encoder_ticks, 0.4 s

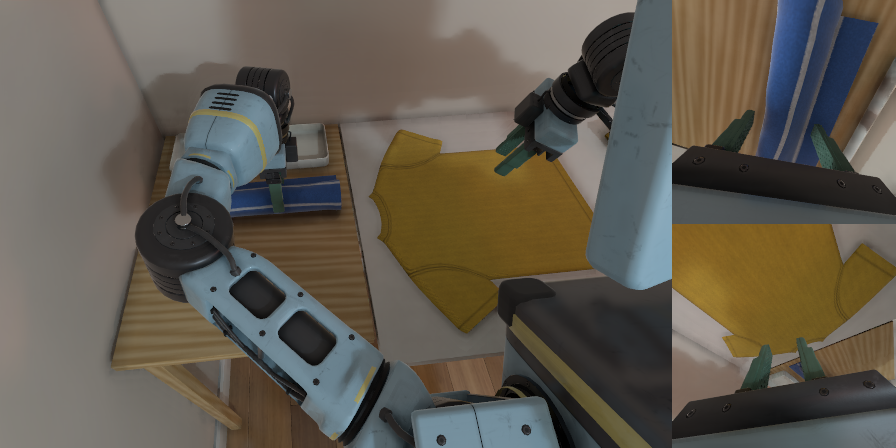R joints 134 15 -71 99 91 -92 16, 497 32 174, 18 28 -94, -93 37 -7, 35. L joints 141 52 -106 73 -77 97 110, 576 421 49, -17 1 -99, 99 0 -17, 80. Torso joints 253. Base. Camera 68 358 612, 59 -6 -80, -10 -99 0
3573,2220,1240,3173,3088,997,2230,35,3650,2639,841,2883,1167,3156,3302,80,253,0,0,2048

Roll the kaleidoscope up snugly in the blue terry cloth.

3572,2220,1240,3172,3088,997,2229,35,3656,2846,870,3212,967,2891,3450,80,253,0,0,2048
